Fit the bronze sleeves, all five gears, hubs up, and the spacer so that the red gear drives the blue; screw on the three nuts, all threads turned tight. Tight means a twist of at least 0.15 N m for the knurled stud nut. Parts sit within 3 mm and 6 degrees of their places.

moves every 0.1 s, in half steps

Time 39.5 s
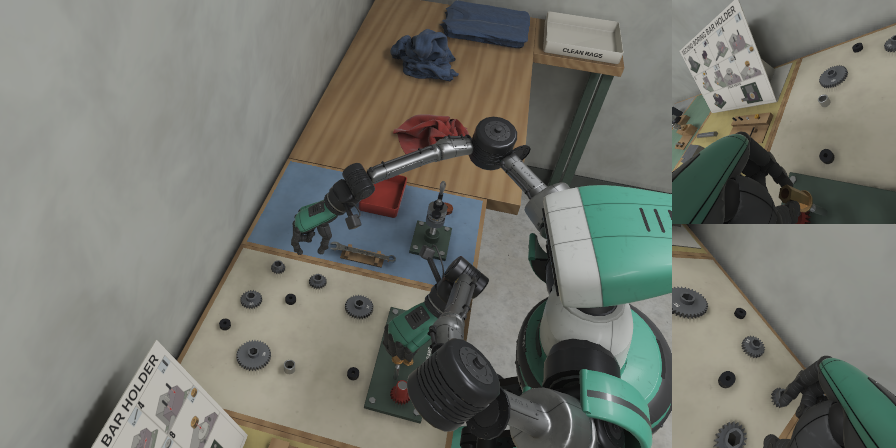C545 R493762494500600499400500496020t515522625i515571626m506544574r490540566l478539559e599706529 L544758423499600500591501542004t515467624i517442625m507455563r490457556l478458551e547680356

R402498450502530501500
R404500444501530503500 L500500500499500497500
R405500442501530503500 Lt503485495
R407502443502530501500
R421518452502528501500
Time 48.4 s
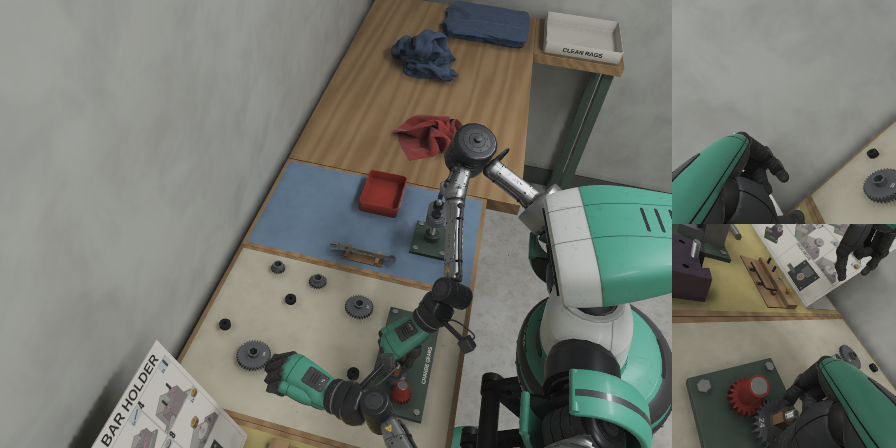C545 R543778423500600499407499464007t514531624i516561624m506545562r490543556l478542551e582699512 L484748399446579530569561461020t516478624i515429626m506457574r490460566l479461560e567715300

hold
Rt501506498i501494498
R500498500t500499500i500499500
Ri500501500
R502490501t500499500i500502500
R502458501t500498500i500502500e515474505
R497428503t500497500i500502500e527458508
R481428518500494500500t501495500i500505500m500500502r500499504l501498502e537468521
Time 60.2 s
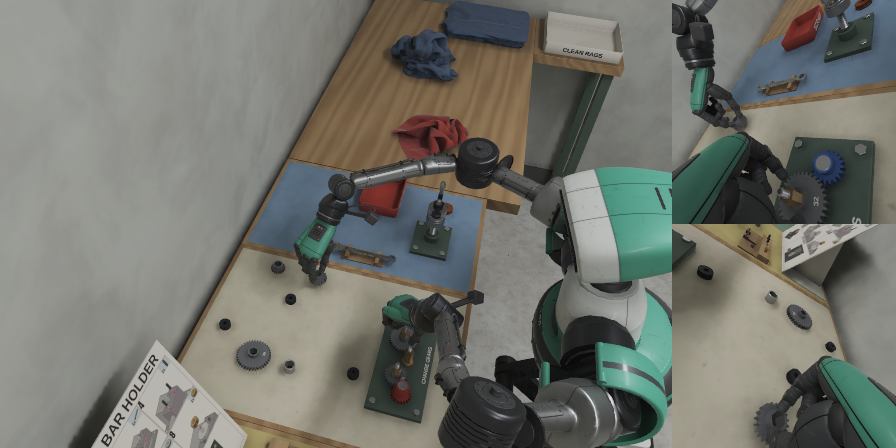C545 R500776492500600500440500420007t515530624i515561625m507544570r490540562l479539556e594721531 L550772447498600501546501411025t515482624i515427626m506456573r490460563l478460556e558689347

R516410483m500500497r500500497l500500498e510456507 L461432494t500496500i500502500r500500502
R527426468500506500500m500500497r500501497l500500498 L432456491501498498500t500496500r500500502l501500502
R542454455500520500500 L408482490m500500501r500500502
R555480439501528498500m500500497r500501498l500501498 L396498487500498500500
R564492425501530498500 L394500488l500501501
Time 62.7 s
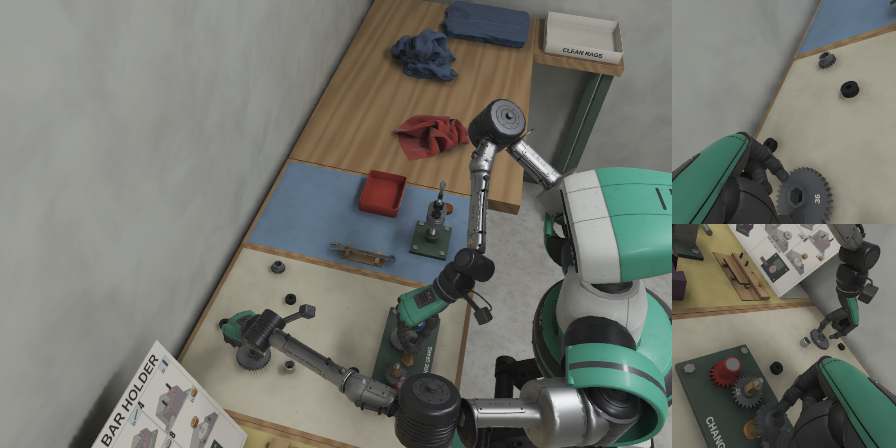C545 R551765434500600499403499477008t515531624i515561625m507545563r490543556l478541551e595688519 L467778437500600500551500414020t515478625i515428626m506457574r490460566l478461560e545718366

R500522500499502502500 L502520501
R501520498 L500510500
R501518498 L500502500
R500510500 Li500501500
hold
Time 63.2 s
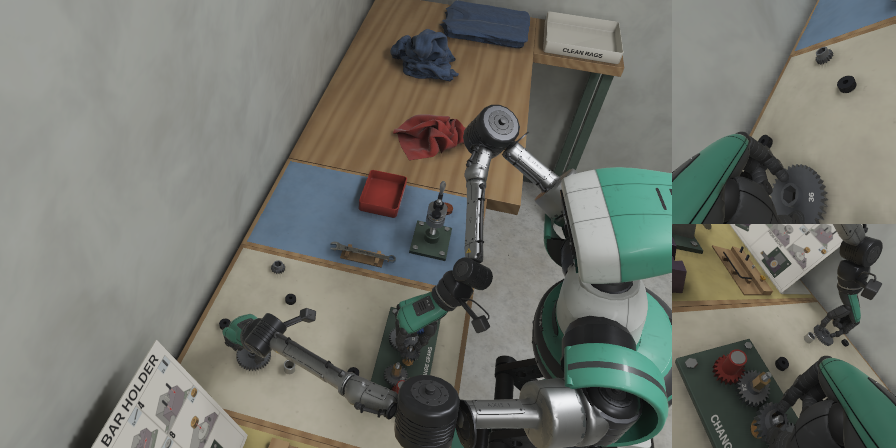C545 R551771434499600498403498478008t515531624i515561625m507545563r490543556l478541551e593691518 L467782437500600500551500414020t515478625i515428626m506457574r490460566l478461560e544719367

hold
hold
R500512500500492500500
R500524500501486498500
R500524500499488497500
R500520500 Lt500499499
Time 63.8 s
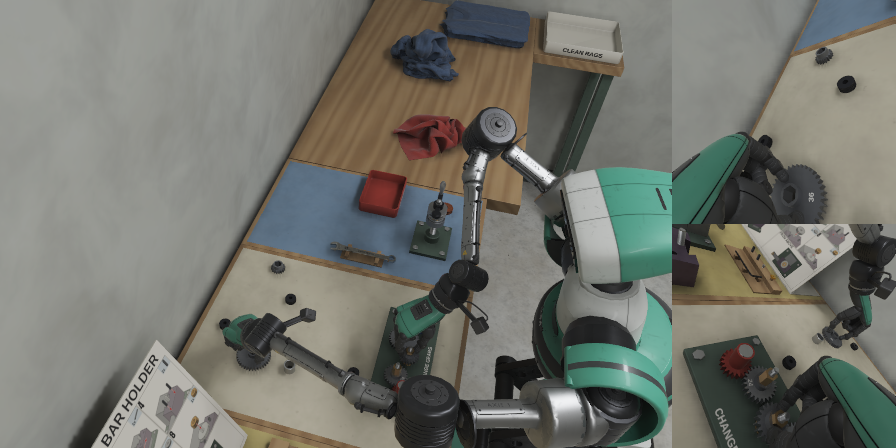C545 R551775434500600498404499471008t515531624i515561625m507545563r490543556l478541551e592694519 L467782437500600500551500414020t515478625i515429626m506457574r490460566l478461560e544719367

R500516500
R500514500
hold
Lt500501501i500501500
hold
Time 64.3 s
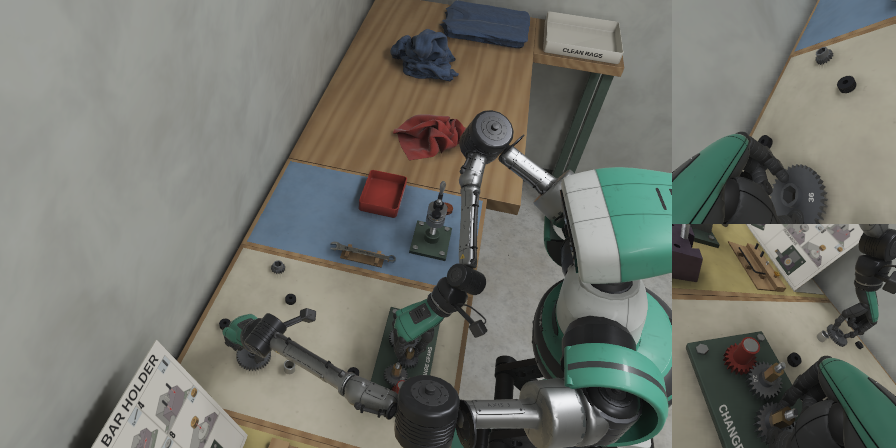C545 R551778434500600498404499471008t515530624i515561625m507545563r490543556l478541551e591695519 L467782437500600500551500414019t515477624i515429626m506457574r490460566l478461560e544719366

Li500501499
Rt501510497i501491497 Lt500498500i500504500
Rt500503499i500497499 Lt500495500i500505500
Rt500499500i500501500 Lt500495500
Rt500499500i500501500 Lt500495500i500505500
R500500500t500498500i500502500 Lt500495500i500505500
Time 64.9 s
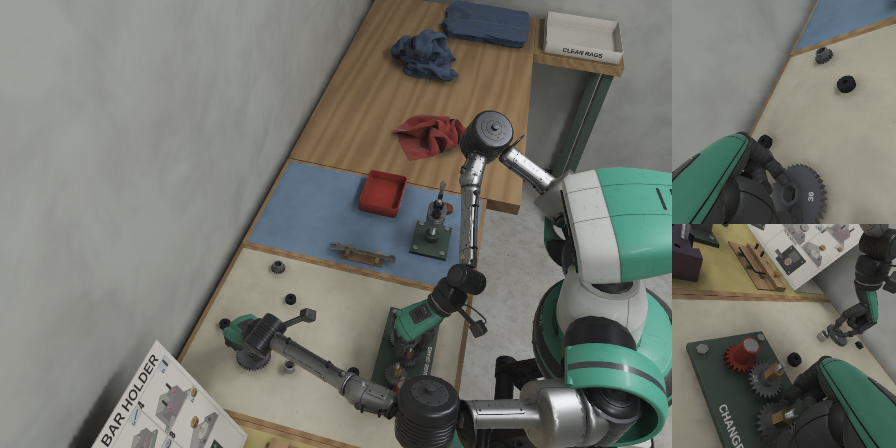C545 R551778434500600498404499471010t515529624i515563625m507545563r490543556l478541551e591695519 L468782437500600500551500414012t515473625i515435626m506457574r490460566l478461560e544719366

Rt500498500i500502500 Lt500494500i500505500
Rt500494500i500506500m500500502r500499501l500499501 Lt500495500i500501500
Rt500493500i500506500r500500503l501498503 Lt500499499i500502499
Rt500496500m500498507r500499504l501498505 Lt501492497i502510497m500500499r500500499l501500499
R500500500i500502500m499498508r500497505 Lt502485495i503517494m500500497r500500497l501500497
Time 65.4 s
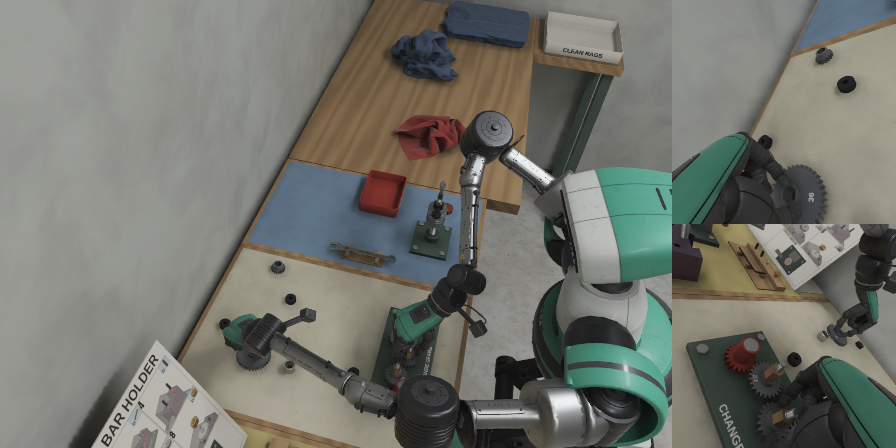C545 R551778434500600498404499471019t515522624i515570625m507543568r490542560l479539555e591695519 L467782437500600500551500414007t515469624i516437625m506457574r490460566l479461559e544719366

R500494500i500501500m499499507r500498505 L500496500t502480493i504522492
R500458500m500500502r500499505l500500502e516472503 L502464501i503520493m500500497r500500497l501500497
R497424503m500500502e531456509 L504428502m500500497r500500497l501499497
R479424522502502501500m500501502l500500502 L513406499m500500497
R457446542502506501500r500500501 L528412497500502500500m500500497r500500497l500500498
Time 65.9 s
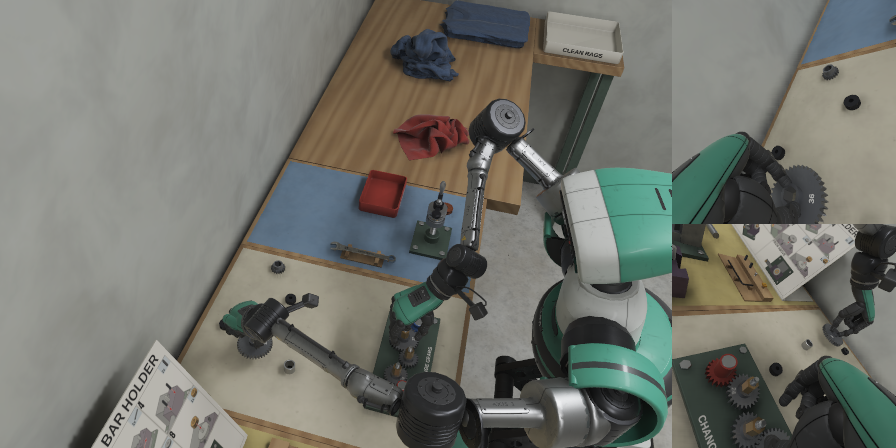C545 R548764437499600499404499472020t515522624i515571625m506543573r490540565l478539558e596689521 L469768437499600500551500414006t515468624i516438625m506456569r490460561l479460555e545713364

R436472561500510500500l500500502 L548434500500512500500m500500497l500500498e513458462
R423490571500510500500 L568462500501522498500m500500497r500499497l500500498e514468454
R419500573500510500500 L587484497499526497500
R419500573500512500500 L598492496500528500500m500500497r500499498l500499498
R421500574500512500500e502512510 L605496496500528500500
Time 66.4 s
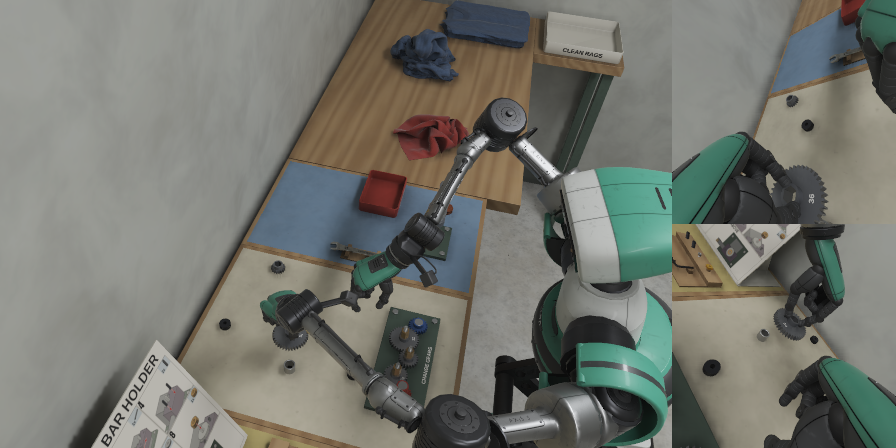C545 R529762454500600498402500481020t515522624i515571625m506544574r490540566l478539559e600693528 L488761436499600500534500406006t515468624i516438625m506456565r490459558l479460552e550706350

R421498574502512501500 L605498496501528498500
R419498573502512501500 L605498496501528498500t503481494m500499499r500499499l500499499e521496452
R419500573500510500500 L605500496499528497500e522498460
R419498573501510503500 L605498496499528497500e522500461
R422500572501512503500 L605500496501528498500r499499499e520502465
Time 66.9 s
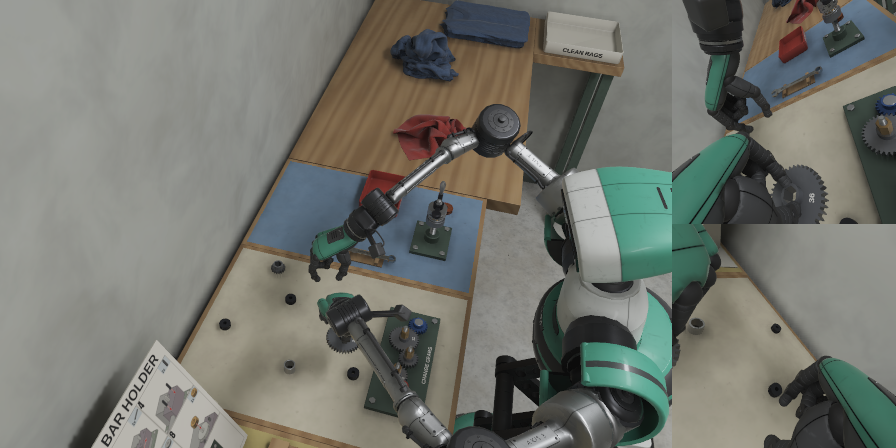C545 R504763476500600499400500492020t515522624i515571625m506544574r490540566l478539559e598697528 L519761435499600500507500400007t515468624i516438625m506455563r490458556l478459551e556705338

R420498572502512501500 L605498496501528498500e517502472
R418496571502512501500 L602496497501528498500e518498475
R420498572499512502500 L597500497499526497500
R422508572500512500500e463534466 L589506496499524497500
R428516564501510503500 L580504498500518500500
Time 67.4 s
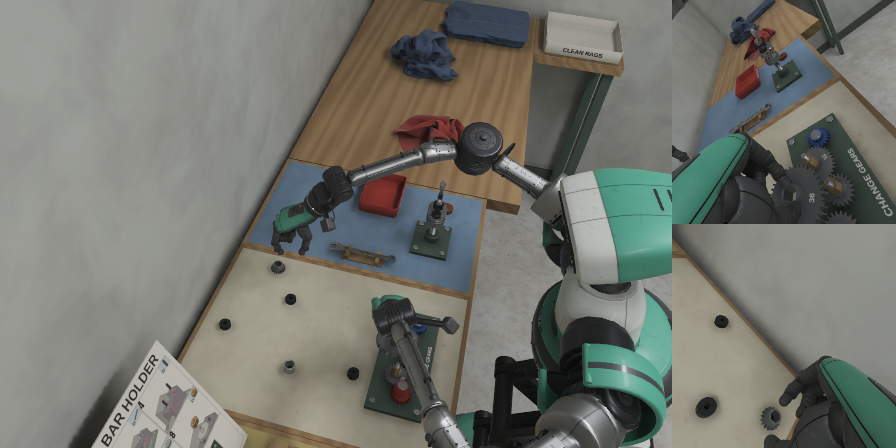C545 R485763494501600499400501502020t515522624i515571625m506544574r490540566l478539560e589705522 L542761434499600500485500401007t516468624i516438625m506455563r490458556l478459551e560705331

R443542549502510501500 L571512497500512500500
R466564531502508501500 L545510498
R484568512 L515502500501502498500
R495548502501502503500
hold
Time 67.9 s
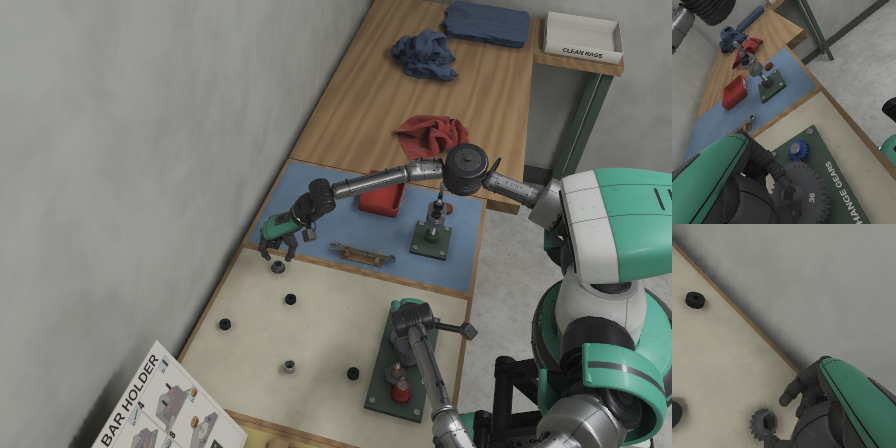C545 R476777502500600500400500507020t515522624i515571625m506544574r490540566l478539560e583715515 L552763434500600500480500402007t516468624i516438625m506455563r490458556l478459551e561706329

hold
hold
hold
R500518500500502500500 L500512500
R500534500500504500500 L498524499
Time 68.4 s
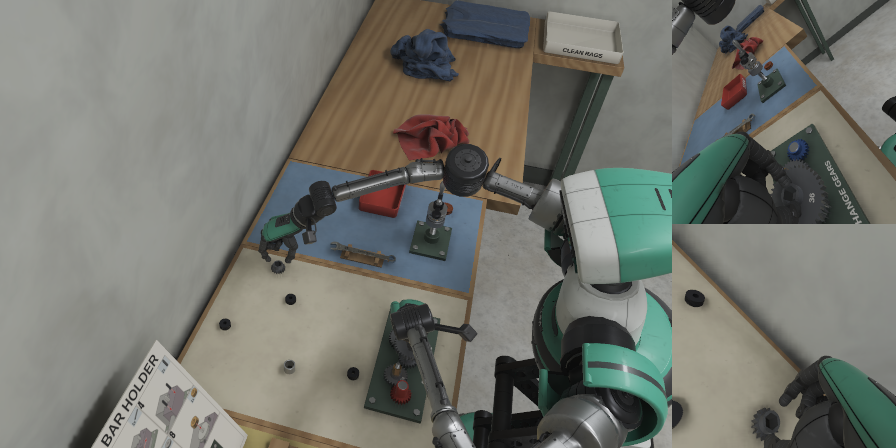C545 R476779502500600500400500508020t515522624i515571625m506544574r490540566l478539560e583716516 L552765434500600500480500402007t516468624i516438625m506455563r490458556l478459551e561706329

R503528499 L498524499503500499500
L500518500
L503516499
L503514499
L500508500
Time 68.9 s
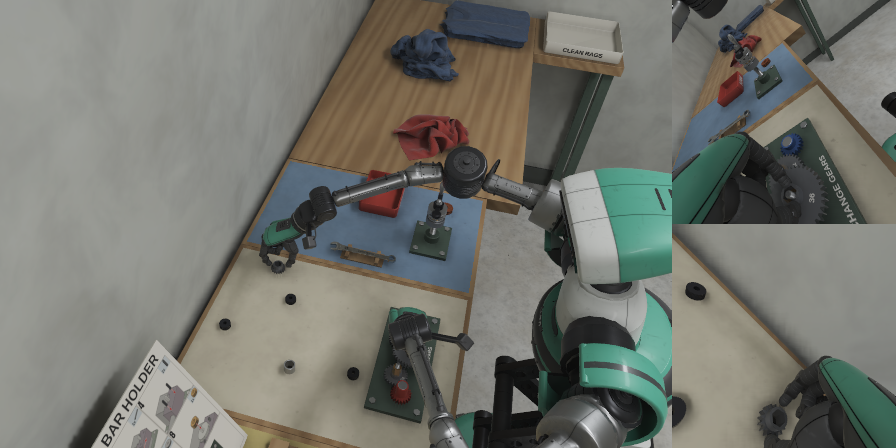C545 R476781502500600500400500509020t515522624i515571625m506544574r490540566l478539560e583717515 L552771434500600501480501402007t516468624i516438625m506455563r490458556l478459551e561709329

hold
hold
R500498500
hold
L502498501
